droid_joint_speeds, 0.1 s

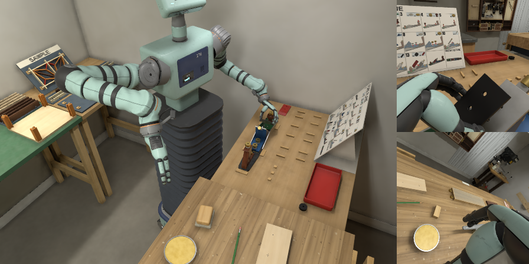R joints 30 114 -28 118 -122 73 -136, 396 -466 420, 0 0 -100, 87 -50 0, 81, tips 13 -10 103, 18 89 104, 3 90 105. L joints -33 33 4 111 87 -39 14, 275 321 89, 21 -68 -71, -96 -29 -1, 52, tips 13 -7 104, 20 -72 105, 5 -72 105. Torso joints 432. Base. Camera 935 -827 1081, -56 54 -63, 72 70 -5

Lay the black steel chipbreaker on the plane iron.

[0.00, -0.01, 0.01, 0.00, -0.01, 0.02, -0.01, 0.00, 0.000, 0.000, 0.000, 0.000, 0.000, 0.000, 0.000, 0.000, 0.000, 0.02, -0.12, -0.05, -0.09, 0.09, 0.09, -0.28, 0.53, 0.000, 0.000, 0.000, 0.000, 0.000, 0.000, 0.000, 0.000, 0.000, 0.000, 0.000, 0.000, 0.00]
